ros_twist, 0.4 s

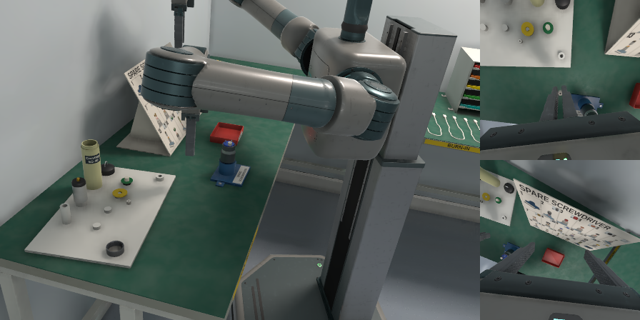R 507 -362 326, 0 0 -100, 0 -100 0, 128. L 456 0 124, 1 0 -100, -3 -100 0, 11. Camera 440 1066 701, -10 -87 -49, -99 7 8

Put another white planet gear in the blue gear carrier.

right_twist: {linear: {x: 0.000, y: 0.000, z: 0.000}, angular: {x: 0.00, y: 0.00, z: 0.00}}
right_gripper: {position: 0.128}
left_twist: {linear: {x: -0.164, y: -0.142, z: 0.050}, angular: {x: 0.00, y: -0.01, z: -0.23}}
left_gripper: {position: 0.008}
